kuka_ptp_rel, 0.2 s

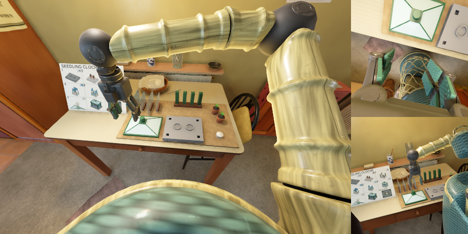R joints 117 6 92 112 116 84 -73, 446 232 994, 0 1 -100, -4 -100 -1, 70. Torso joints 470. Camera 131 7 1320, 69 6 -72, 9 -100 0

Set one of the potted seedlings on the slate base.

PTP_REL {A1 -0.71, A2 4.84, A3 -1.30, A4 2.84, A5 -0.92, A6 0.20, A7 -0.88}
